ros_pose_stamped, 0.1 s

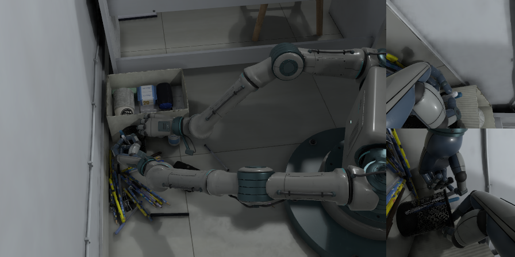R 771 12 89, 69 -30 -66, 69 55 47, 0, tips 15 40 122, 17 56 121, 6 35 81, -9 30 73, -18 32 66. L 811 73 118, 46 -89 7, -80 -38 47, 0, tips 18 -35 104, 20 -58 104, 7 -33 73, -8 -29 66, -17 -31 57. Camera 342 805 1190, 19 -60 -78, -96 -30 0
right_pose: {position: {x: 0.7712, y: 0.0125, z: 0.0890}, orientation: {x: 0.469, y: 0.780, z: 0.056, w: 0.411}}
right_gripper: {position: 0.0000}
right_thumb: {thumb_x: 0.0150, thumb_y: 0.0402, thumb_z: 0.1220}
right_index: {index_x: 0.0167, index_y: 0.0564, index_z: 0.1210}
right_middle: {middle_x: 0.0061, middle_y: 0.0351, middle_z: 0.0814}
right_ring: {ring_x: -0.0085, ring_y: 0.0303, ring_z: 0.0729}
right_little: {little_x: -0.0182, little_y: 0.0317, little_z: 0.0659}
left_pose: {position: {x: 0.8111, y: 0.0732, z: 0.1175}, orientation: {x: 0.652, y: -0.205, z: 0.514, w: 0.519}}
left_gripper: {position: 0.0000}
left_thumb: {thumb_x: 0.0177, thumb_y: -0.0345, thumb_z: 0.1040}
left_index: {index_x: 0.0196, index_y: -0.0581, index_z: 0.1041}
left_middle: {middle_x: 0.0067, middle_y: -0.0325, middle_z: 0.0729}
left_ring: {ring_x: -0.0082, ring_y: -0.0292, ring_z: 0.0658}
left_little: {little_x: -0.0171, little_y: -0.0308, little_z: 0.0572}

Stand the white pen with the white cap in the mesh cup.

right_pose: {position: {x: 0.7713, y: 0.0125, z: 0.0890}, orientation: {x: 0.469, y: 0.780, z: 0.056, w: 0.411}}
right_thumb: {thumb_x: 0.0159, thumb_y: 0.0454, thumb_z: 0.1203}
right_index: {index_x: 0.0175, index_y: 0.0534, index_z: 0.1203}
right_middle: {middle_x: 0.0065, middle_y: 0.0345, middle_z: 0.0820}
right_ring: {ring_x: -0.0087, ring_y: 0.0302, ring_z: 0.0718}
right_little: {little_x: -0.0175, little_y: 0.0320, little_z: 0.0668}
left_pose: {position: {x: 0.8112, y: 0.0732, z: 0.1177}, orientation: {x: 0.652, y: -0.204, z: 0.513, w: 0.519}}
left_gripper: {position: 0.0062}
left_thumb: {thumb_x: 0.0177, thumb_y: -0.0295, thumb_z: 0.1040}
left_index: {index_x: 0.0187, index_y: -0.0667, index_z: 0.1058}
left_middle: {middle_x: 0.0067, middle_y: -0.0345, middle_z: 0.0819}
left_ring: {ring_x: -0.0078, ring_y: -0.0292, ring_z: 0.0686}
left_little: {little_x: -0.0170, little_y: -0.0309, little_z: 0.0631}
